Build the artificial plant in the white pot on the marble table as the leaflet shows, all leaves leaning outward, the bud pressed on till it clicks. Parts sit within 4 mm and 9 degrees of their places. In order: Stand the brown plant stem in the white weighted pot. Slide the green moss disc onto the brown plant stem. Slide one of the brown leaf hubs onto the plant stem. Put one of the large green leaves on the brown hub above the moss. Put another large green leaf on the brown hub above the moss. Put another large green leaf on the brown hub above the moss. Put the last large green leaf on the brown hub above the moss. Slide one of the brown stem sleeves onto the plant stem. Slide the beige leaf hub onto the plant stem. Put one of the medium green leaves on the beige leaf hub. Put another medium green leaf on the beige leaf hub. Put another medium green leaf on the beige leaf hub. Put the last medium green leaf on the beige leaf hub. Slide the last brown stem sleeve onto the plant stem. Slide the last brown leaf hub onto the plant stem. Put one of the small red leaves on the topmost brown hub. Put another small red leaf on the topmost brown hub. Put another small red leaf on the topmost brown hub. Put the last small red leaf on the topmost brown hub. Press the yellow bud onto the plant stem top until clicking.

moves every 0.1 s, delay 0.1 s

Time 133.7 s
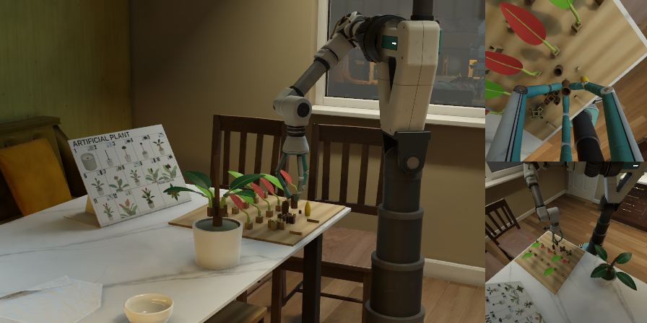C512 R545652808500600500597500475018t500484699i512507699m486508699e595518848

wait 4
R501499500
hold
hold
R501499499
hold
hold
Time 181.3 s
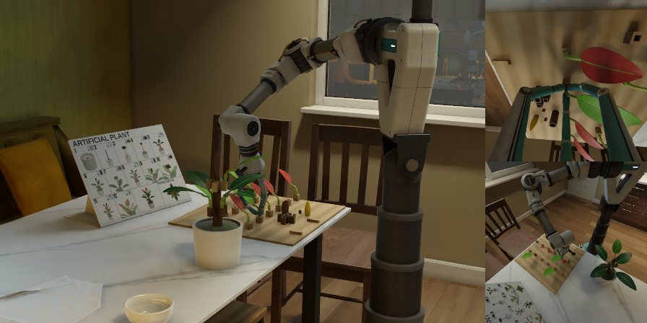C512 R515661793516597517446495584007t500491700i508504700m491506700e551539835

hold
R501496499m508495497
R501493499i494496497m507495497
R501489499i493496497
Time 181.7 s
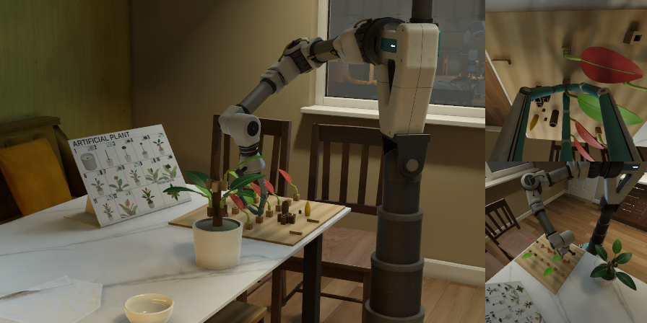C512 R515660793516597517446495584005t500492699i508504699m492505700e551539835

R501487499
R501484499
R501483499
R501483499
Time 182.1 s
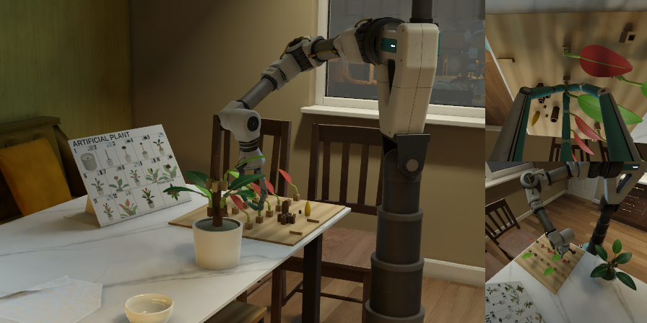C512 R515656793516597517446495584005t500492699i508504699m492505700e553537837

R501486499
R501491499
hold
hold
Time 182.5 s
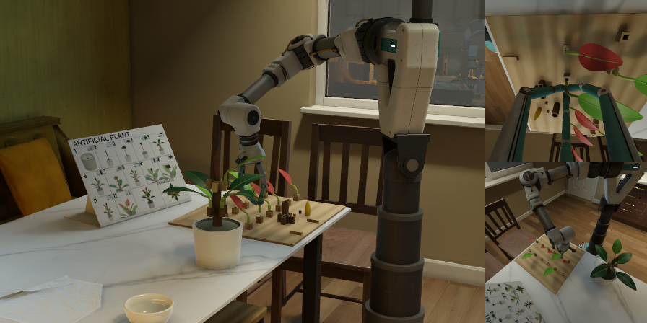C512 R515652793516597517446495584005t500492699i507504699m492505699e554536837

hold
R500489498i492496497m508494497
R498479495m508494496
R493466487500499501500
R488459479500498501500i492495497
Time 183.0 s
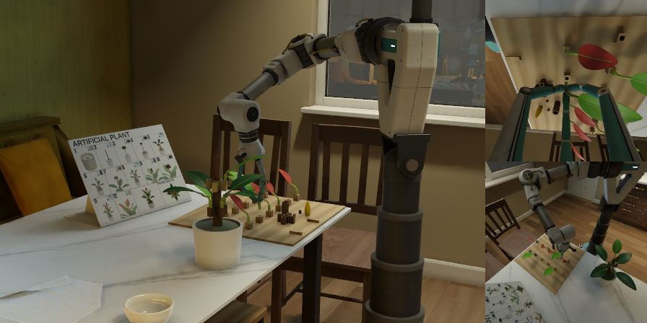C512 R514647791516597517446495584004t500492699i507505699m492504699e555534838

R482453468500497502500e485489494
R478452461500496502500
R475452455500496502500
R473455453500496501500
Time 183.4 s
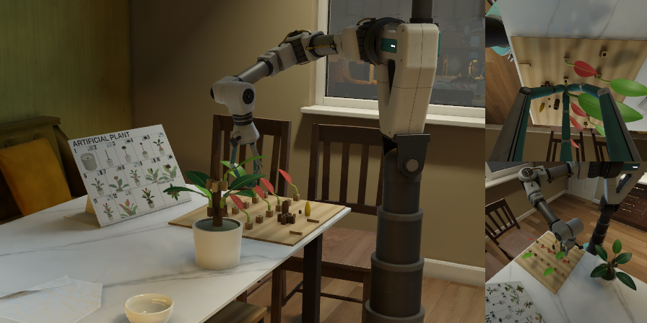C512 R507631779513598517442494581004t500492699i507504699m492504699e547531834

R472457450500496502500
R471459449500496502500
R471461448500496502500
R471463447500496502500
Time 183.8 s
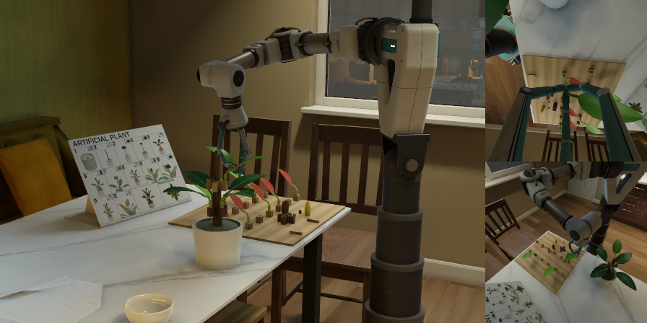C512 R496618763510598517439492579004t500492699i507504699m492504699e534529824

R471464446500495502500
R471465445500495502500
R471466444500496502500e464487457
R472468444500496502500e466487455
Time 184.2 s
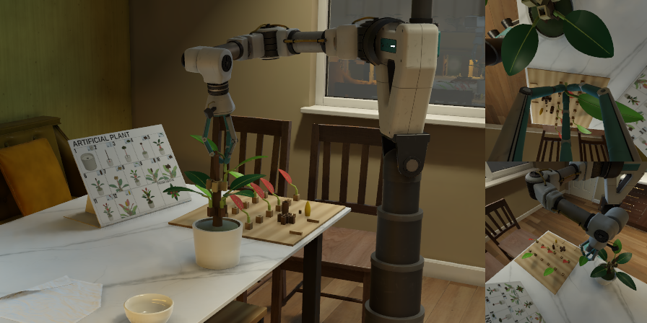C512 R486606744507598518435491575004t500492699i507504699m492504699e520526810

R472470442500496503500e468485452
R473473442500495503500
R474475441500495503500
R478479443500496503500
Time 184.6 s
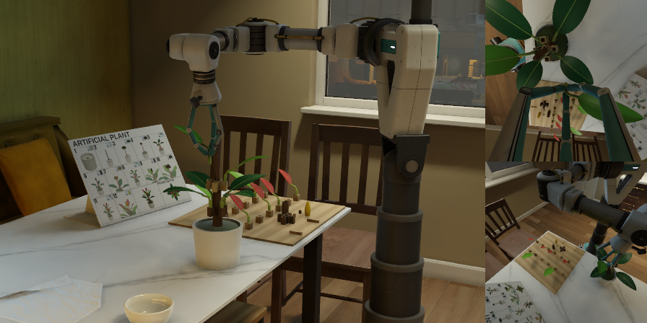C512 R476597725504598518431489572004t500492699i507504699m492504699e509521792

R485488449500497502500
R493497459500497502500
R505509474
R515517487i492494496m508496497
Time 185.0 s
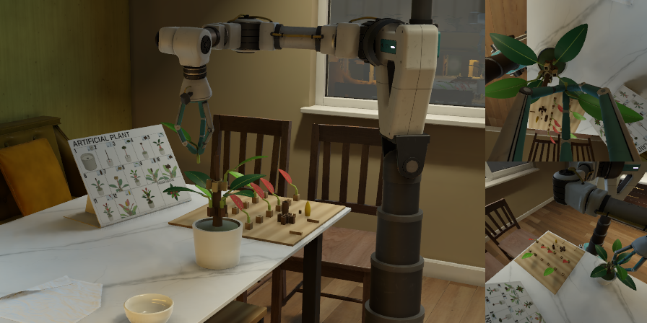C512 R472594711502598519429488569004t500492699i507504699m492504699e505520780

R520521497
R519520502
R513514502
R508508501
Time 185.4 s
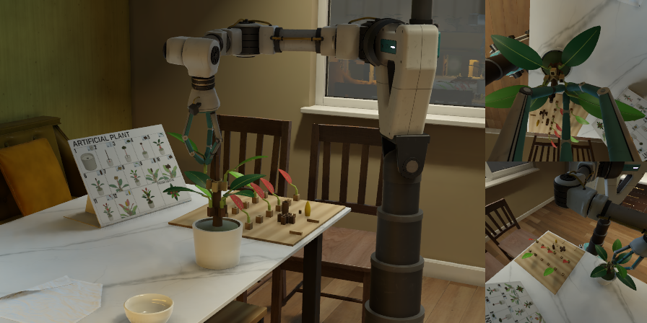C512 R478602710501598518429488569004t500492699i507503699m492505699e504524780

hold
R503500500
hold
Ri492496496m507494497
